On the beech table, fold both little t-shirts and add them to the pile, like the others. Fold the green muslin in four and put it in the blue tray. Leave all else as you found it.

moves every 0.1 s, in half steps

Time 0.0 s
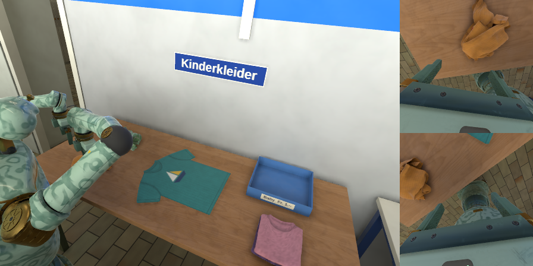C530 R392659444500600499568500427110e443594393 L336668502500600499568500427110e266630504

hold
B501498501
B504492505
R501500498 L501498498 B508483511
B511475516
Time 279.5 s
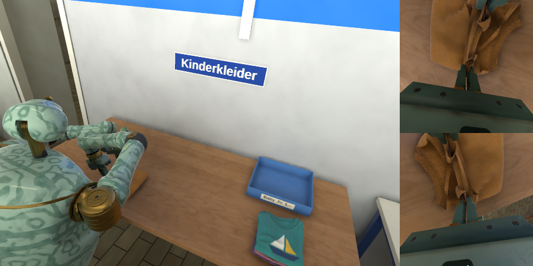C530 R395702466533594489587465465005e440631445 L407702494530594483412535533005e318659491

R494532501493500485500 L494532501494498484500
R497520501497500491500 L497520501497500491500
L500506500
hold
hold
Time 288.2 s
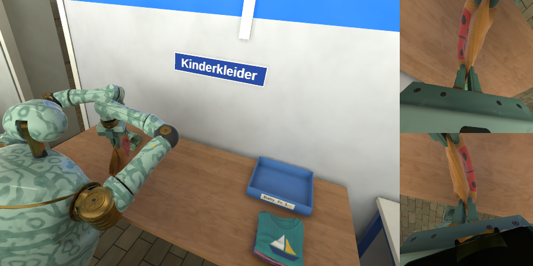C530 R412652467504599513600495506008e475611428 L411652498505600507400505495008e337610489

R528478509503464492500 L489478505503464492500
R525480510503466492500e511514498 L491480503503466492500
R525482510503468492500 L490482500503468492500
R522484510503470492500 L491484499503468495500
R522486510503470492500 L491484499503470495500
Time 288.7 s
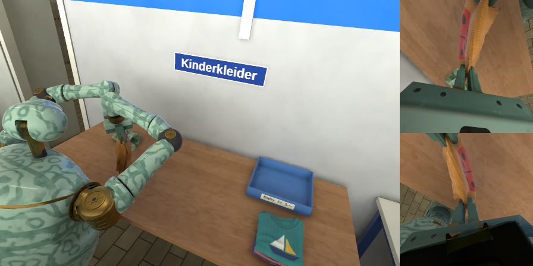C530 R420647471505598518591488539008e479613427 L408647499508599512409512461008e332605487

R520486509503472492500 L494486498503472492500
R519488511506474492500 L495486497503474492500
R519488511506476492500 L495488497503476492500
R519488511503476492500 L496488495503474492500
R518488510503476492500e505500496 L496488495503474492500
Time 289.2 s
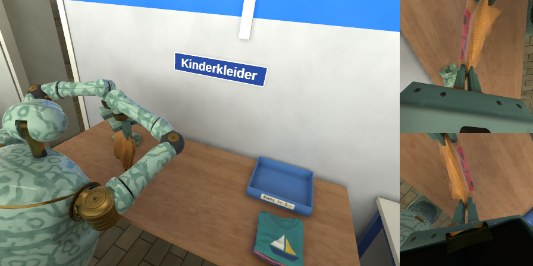C530 R425644474507597523579481558008e481616426 L407644498511598517421519442008e329600485

R518488510504476491500e506498495 L497488493503476492500e494478488
R519490511504476491500e506498495 L498490492503476492500
R518490513504476491500e508496491 L498490492503476492500
R516492511502476490500 L498492492503476492500
R515490510502476490500 L500492490504476491500
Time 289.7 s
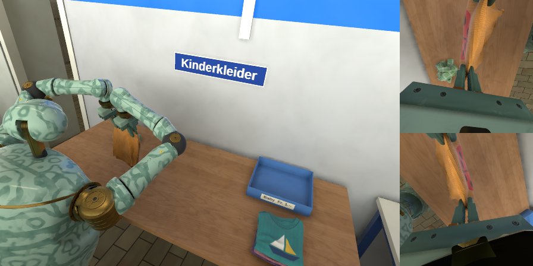C530 R431641478509596527560473575008e482615425 L406641496514596523440527425007e327595482

R515494510504476491500 L500494490502476490500
R516494511504478491500 L501494491502478490500
R516496511502478490500e504502498 L502496490503478492500
R515496510502480490500e506500495 L502496490503478492500
R508496506503488492500 L503496492502488494500
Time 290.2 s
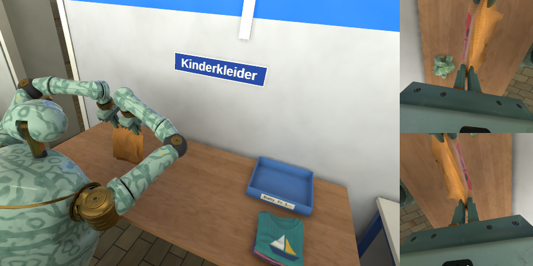C530 R435640481511594532541467585008e483617425 L407640494516594529460533415007e326592480

R502498501
R498500499500498500500 L498500499
L497500501500498500500
hold
L499498497
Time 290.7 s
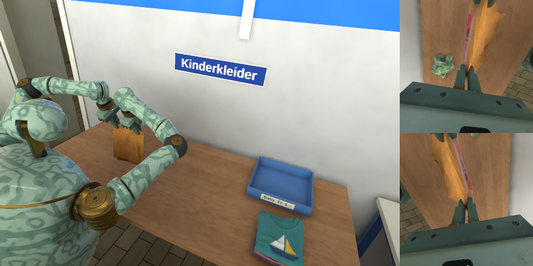C530 R435640481511594533538466586008e484618425 L407640494517594530462534414007e326591480

hold
hold
hold
hold
hold
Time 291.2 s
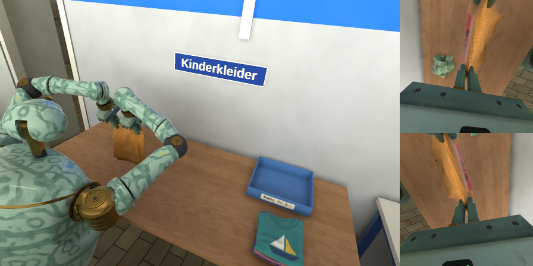C530 R435640481511594533538466586008e484618425 L407640493517594530462534414007e326591480

hold
hold
hold
hold
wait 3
B500499500
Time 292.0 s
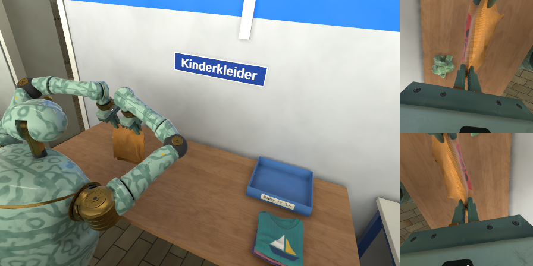C530 R435640481511594533538466586008e484618425 L407640493517594530462534414007e326591480

B500496500
R501500498 B499492500
B498487500
B498482500
L501498498 B498477500
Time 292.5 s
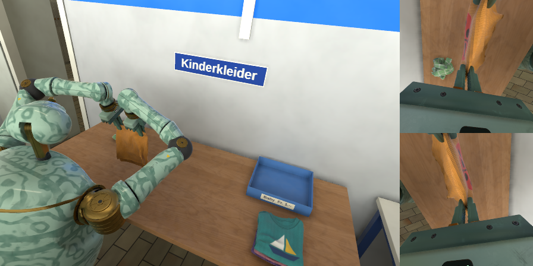C530 R440640478511594533538466586008e488618422 L412640491517594530462534414007e331591477

B498473500
B497469500
B496465500
B496461500
B496457500
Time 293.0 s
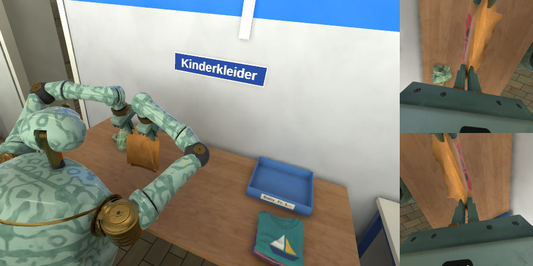C530 R457640468511594533538466586008e504618413 L429640481517594530462534414007e346591468

B495454500
B495451500
B495448500
B495445500
B494443500
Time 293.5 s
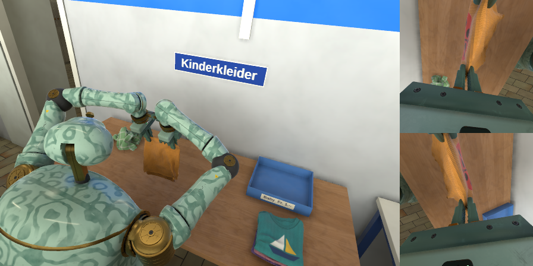C530 R482640455511594532538466586008e528618399 L454640467517594530462534414007e370591455

B494441501
B494439500
B494438500
B494437500
B494436500
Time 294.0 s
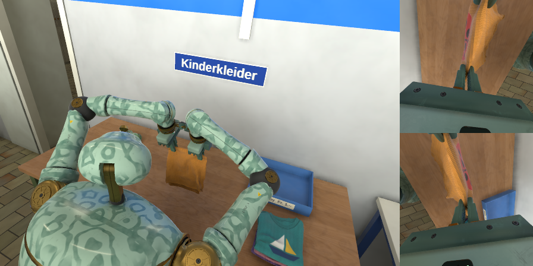C530 R511640438511594533538466586008e557618383 L483640450517594530462534414007e399591438

B494436500
B493436500
B493436500
B494437500
B494437500
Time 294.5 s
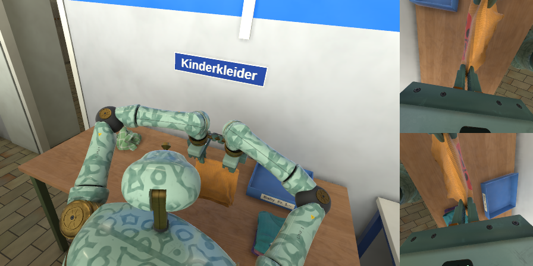C530 R541640420511594533538466586008e587618366 L513640433517594530462534414007e429591421

B494438501
B494441500
B494443500
B495445500
B495447500
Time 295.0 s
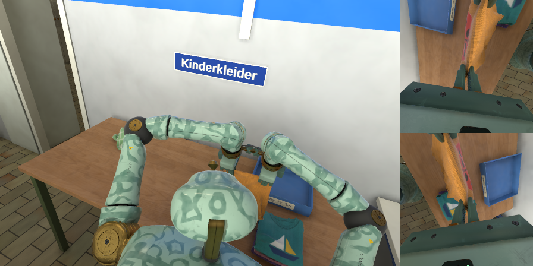C530 R569640405511594533538466586008e615618350 L541640417517594530462534414007e457591405

B495450500
B495453500
B496457500
B496460500
B496463500
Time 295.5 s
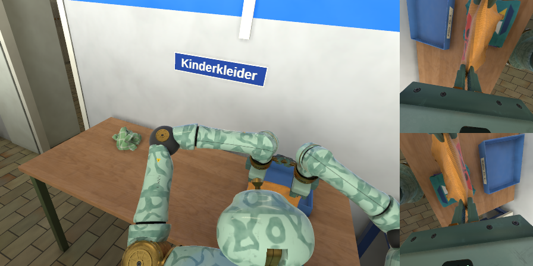C530 R590640393511594533538466586008e637618337 L562640405517594530462534414007e479591392

B497468500
B497472500
B498477500
R498498499 B498481500
B498485500
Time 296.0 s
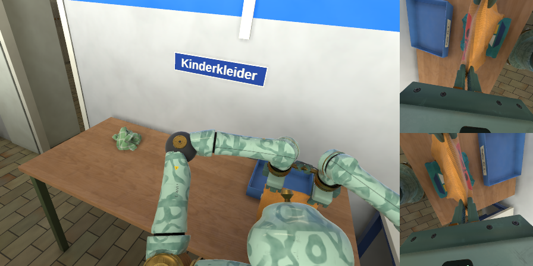C530 R601640386511594533538466586008e649618330 L573640399517594530462534414007e491591385

B499490500
B500495500
hold
hold
hold
